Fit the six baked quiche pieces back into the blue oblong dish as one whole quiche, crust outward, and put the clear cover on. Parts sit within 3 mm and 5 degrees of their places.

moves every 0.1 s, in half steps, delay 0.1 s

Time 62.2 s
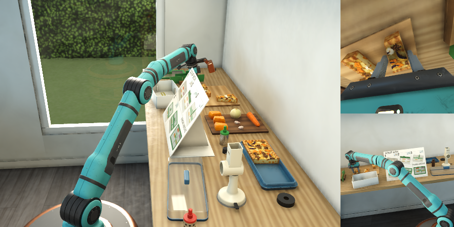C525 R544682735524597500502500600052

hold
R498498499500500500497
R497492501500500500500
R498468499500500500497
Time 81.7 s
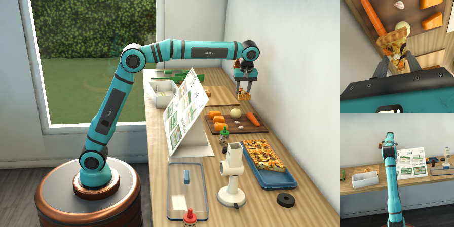C525 R595655640500599517400500499046

B518474500
B523465500
B528457500
B532451500
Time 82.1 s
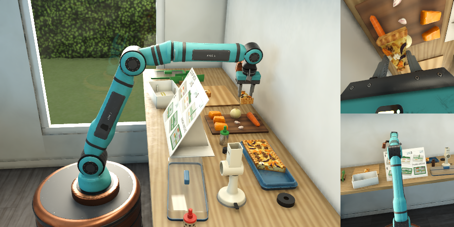C525 R596655627500599517400500499046

B536446500
B538442499
B540439499
B540439499
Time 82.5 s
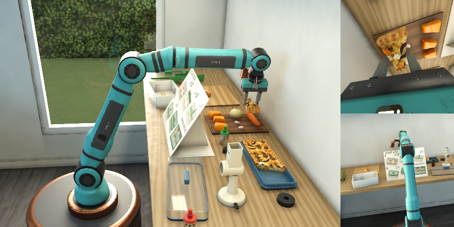C525 R597655600500599517400500499046

B540440500
B538442500
B536445500
B533450499
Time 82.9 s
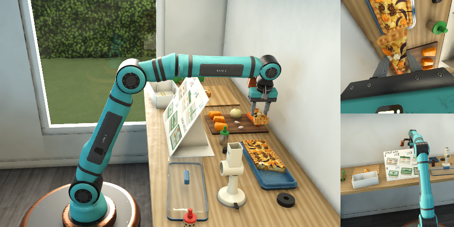C525 R599655571500599517400500499046

B529456499
B524463500
B518472500
R497496501 B512481500
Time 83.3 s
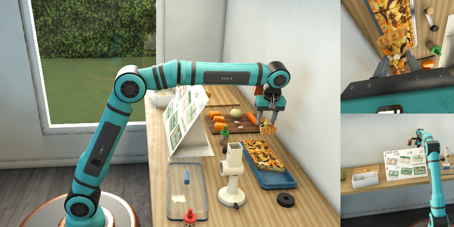C525 R601655551500599517400500499046

B506491500
hold
hold
hold
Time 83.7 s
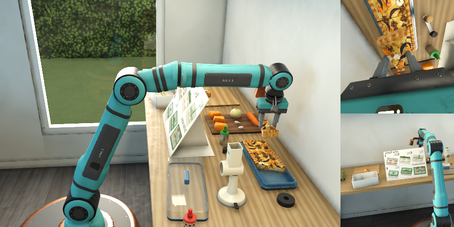C525 R601655547500599517400500499046

hold
hold
hold
R469492485500528500500
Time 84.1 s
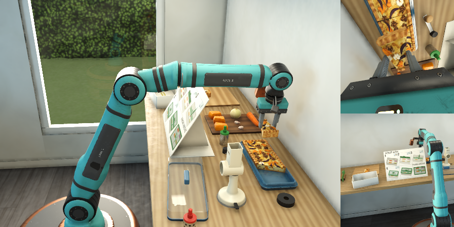C525 R601655547500599517400500499046

R442490464500556500500
R421502427500594500500
R422522393501618498500
R447552367501634498500
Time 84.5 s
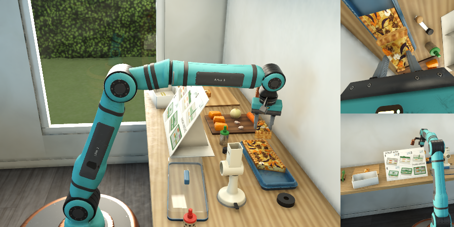C525 R594655541504599516404500528046

R479572354501640498500
R513580353500644500500
R543582358500642500500
R561570382498626499500
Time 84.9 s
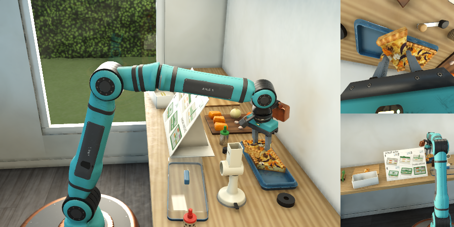C525 R591665520514598510447499585046

R568556408498604499500
R552534443498568499500
R531516470498538499500
hold
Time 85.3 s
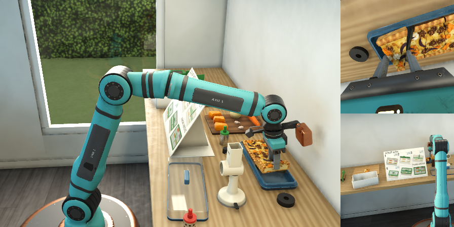C525 R600674506517599501498499600046

hold
hold
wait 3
R497502501
R496510502
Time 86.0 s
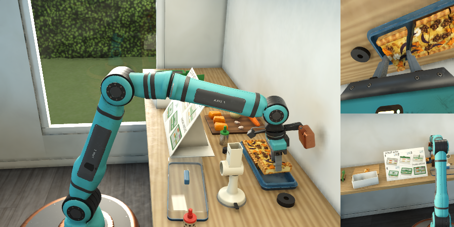C525 R601675505517598500502500600046

R496522502
R497530501
R497534501
R497534501
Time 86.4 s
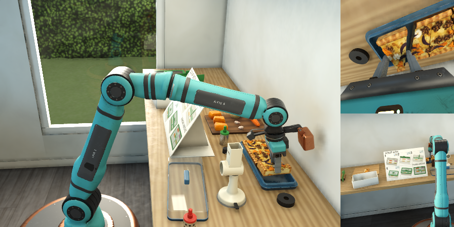C525 R601678506518598500502500600046

R497528501
R497520501
hold
R498502499500500500510
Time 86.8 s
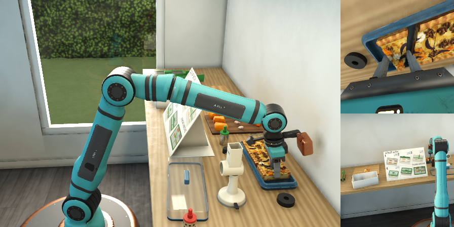C525 R601683506517598500502500600046

hold
hold
hold
R496496499503500499500
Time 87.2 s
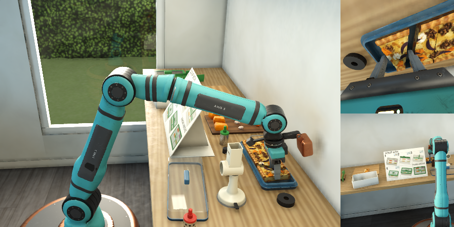C525 R601684506517598500502500600056

R496492499516498498500
R496488499530496498500
R496484499535494497500
R496486502534494499500
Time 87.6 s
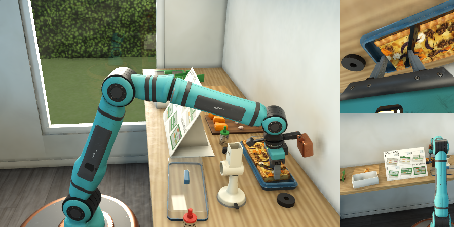C525 R601683506518598508501492600056

R496488509
R495492518514498500500
R496494521
R496496524
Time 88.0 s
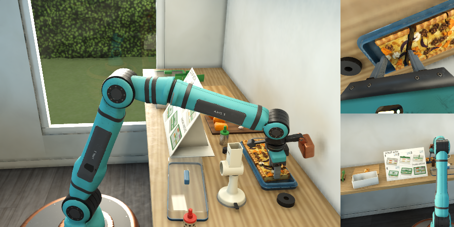C525 R601682507518596520498480598056

R497496519
hold
hold
hold
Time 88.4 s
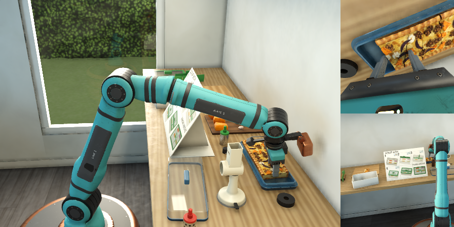C525 R601682510518596521498479598056

hold
R498496503
hold
hold
R496498502
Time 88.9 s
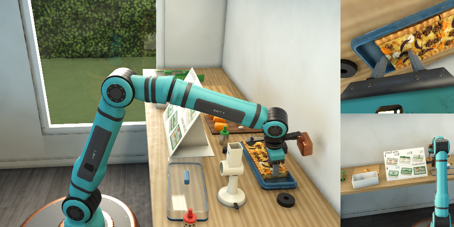C525 R601682510518596521498479598056

hold
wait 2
R499474494
R497450498
R489432528498500499500
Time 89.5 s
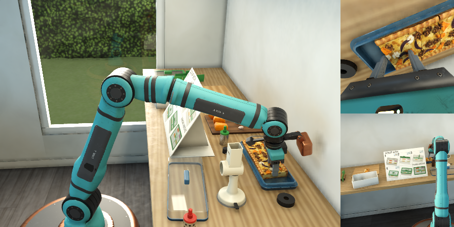C525 R600681511517596521498479598056

R478426569497498501500
R470426612
R462426638496496502500
R459428650494496501500
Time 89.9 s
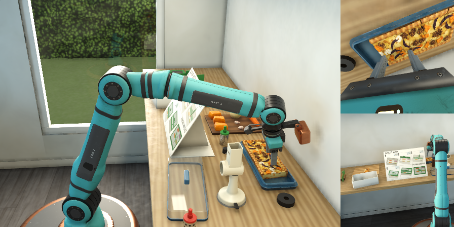C525 R598671518517596520498480598056

R457432656494496501503
R457434661494498501500
R455438662496498502500
R454440664496498502500
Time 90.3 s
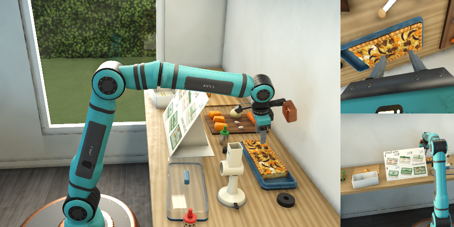C525 R592661541516597517496483598059

R454444664496496502500
R454446664
R454450664496496502500
R454452664
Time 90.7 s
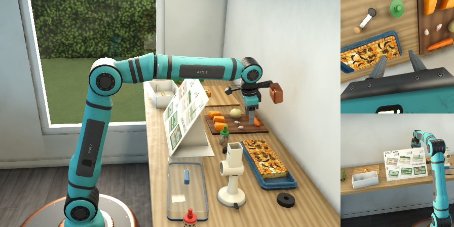C525 R586653566515598515495486599059

R453456666496496502500
R454460668
R454462668497496501500
R453468670496496502500
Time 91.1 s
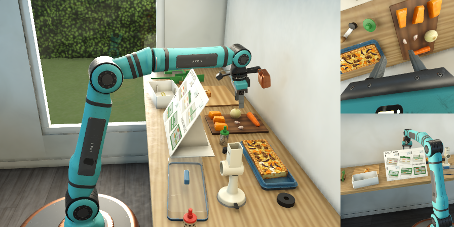C525 R579646591514598513494488599059

R453470670494496501500
R454476671
R454480671496496499500
R453486670497496501500
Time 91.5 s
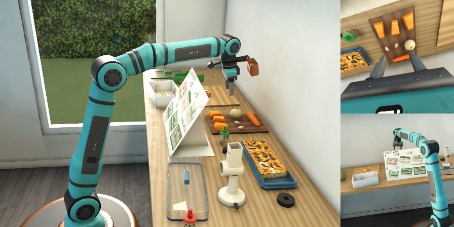C525 R572642616513599510492491599059

R452494672496496502500
R452498672496498502500
R453506673496498502500
R453516670496496502500
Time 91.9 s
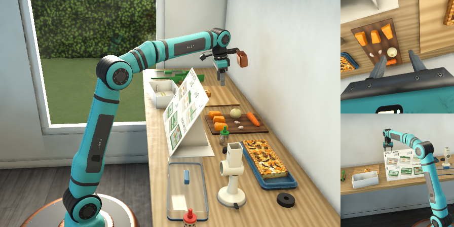C525 R565641642512599508490493599059

R454526668497496501500
R453538666497496501500
R455548662496496499500
R458562659494496501500
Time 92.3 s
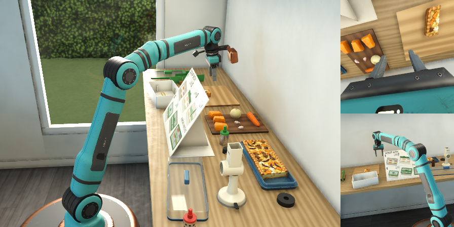C525 R558644668512599506488496599059

R459574653
R461590642496498502500
R463600629496498502500
R468596606
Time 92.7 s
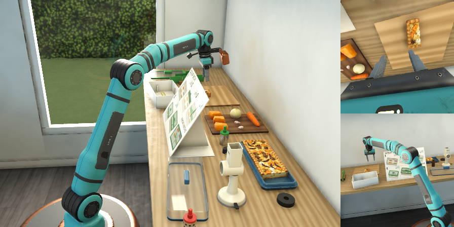C525 R552655691511599503487498599059

R476588580497498501500
R485582548
R491576525
R494558508500498500500
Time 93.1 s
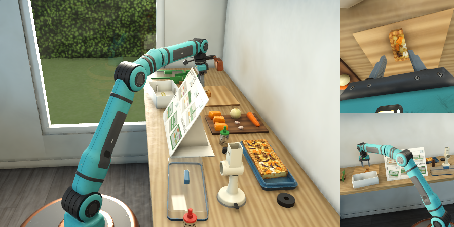C525 R548669706511599501486500599059

hold
hold
hold
hold
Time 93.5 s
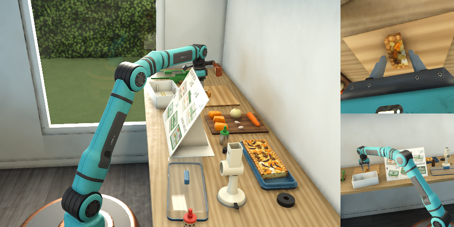C525 R548677707510599501485500599059

R497510498
R498522496501502498500
R498522496
hold
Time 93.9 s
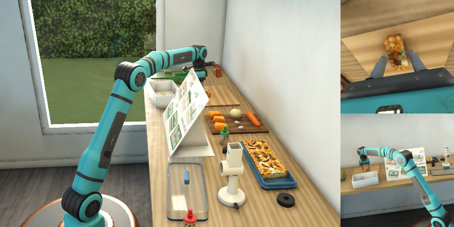C525 R548679707511599501485500599059

R498504499
R497500501500500500500
hold
hold
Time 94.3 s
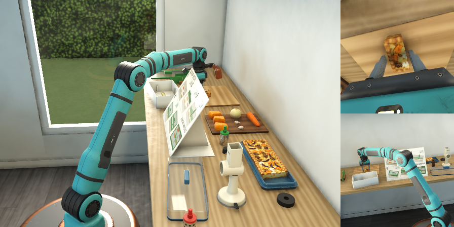C525 R548681707511599502486500599059

R497500498500500500497
R497502498
R497502498500500500497
hold
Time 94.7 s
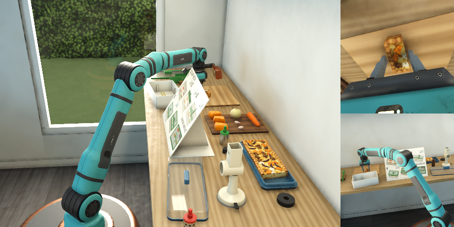C525 R548681707511599502486500599053

R498500499500500500497
R498498499
R498498499500500500497
R496492499
